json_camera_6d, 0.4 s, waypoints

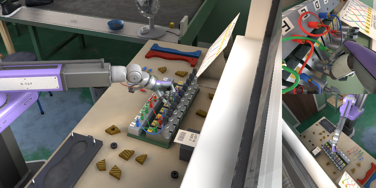R 136 45 1356, 54 84 -1, 60 -38 70, 0, tips 17 41 121, 17 55 121, 6 33 78, -8 29 70, -17 31 62. Base. Camera 962, -4 -79 -61
{"arm": {"position": [0.136, 0.045, 1.356], "rotation": [-0.587, 0.383, 0.713, 0.603, -0.381, 0.701], "gripper": 0.000, "thumb": [0.017, 0.041, 0.121], "index": [0.017, 0.055, 0.121], "middle": [0.006, 0.033, 0.078], "ring": [-0.008, 0.029, 0.070], "little": [-0.017, 0.031, 0.062]}, "base": [0.000, 0.000, 0.000]}

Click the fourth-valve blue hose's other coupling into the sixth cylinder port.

{"arm": {"position": [0.121, 0.013, 1.340], "rotation": [-0.587, 0.384, 0.713, 0.603, -0.381, 0.701], "gripper": 0.001, "thumb": [0.016, 0.048, 0.119], "index": [0.017, 0.049, 0.119], "middle": [0.006, 0.033, 0.078], "ring": [-0.008, 0.029, 0.069], "little": [-0.016, 0.031, 0.062]}, "base": [0.000, 0.000, 0.000]}
